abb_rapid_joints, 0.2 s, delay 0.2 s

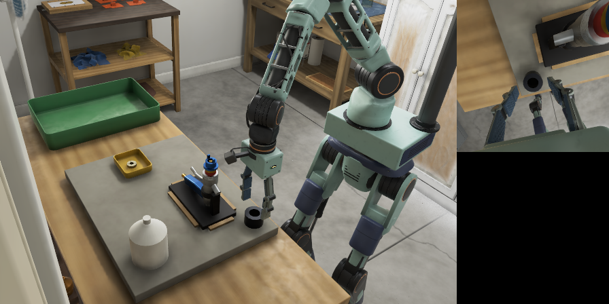R joints 25 37 32 106 -27 45 -151, 507 -3 942, 0 -1 -100, -13 -99 1, 75. Torso joints 403. Base. Camera 1143 560 1698, -56 -60 -58, -75 66 4
MoveAbsJ [24.8,36.6,31.6,106.3,-27.0,44.9,-150.9], vmax, fine, tool0;
g_MoveTo 74.8;
Set_torso [403.5];
Set_base [0.0,0.0,0.0];

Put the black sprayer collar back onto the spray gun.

MoveAbsJ [23.8,38.6,30.3,106.7,-28.5,42.6,-149.7], vmax, fine, tool0;
Set_base [-0.1,0.1,0.0];
